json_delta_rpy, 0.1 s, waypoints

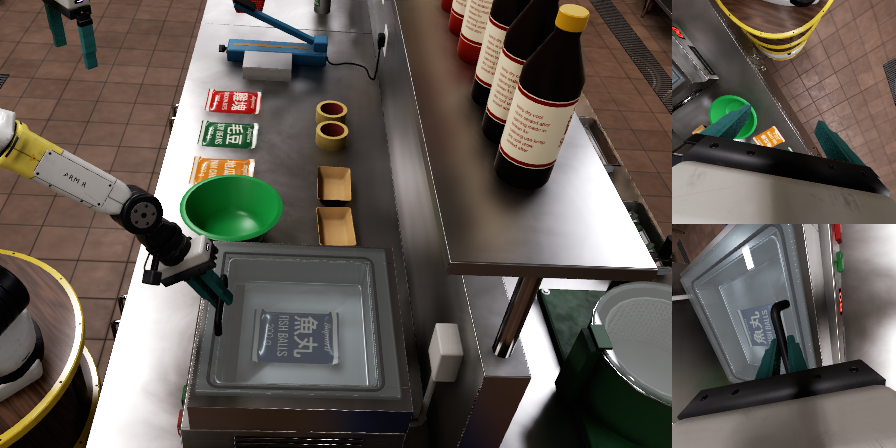R 425 -397 232, 38 -37 -85, -60 60 -53, 14. L 495 155 503, 0 0 -100, 0 100 0, 110. Camera -106 -1097 1224, 57 47 -67, 69 -72 8

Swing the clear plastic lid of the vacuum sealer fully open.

{"right": {"position": {"x": -0.8, "y": 0.4, "z": 0.3}, "rotation": {"roll": 0.2, "pitch": 0.0, "yaw": -0.5}, "grip": 0.00}, "left": {"position": {"x": -0.1, "y": -0.4, "z": -0.1}, "rotation": {"roll": 0.0, "pitch": -0.1, "yaw": 0.0}}}
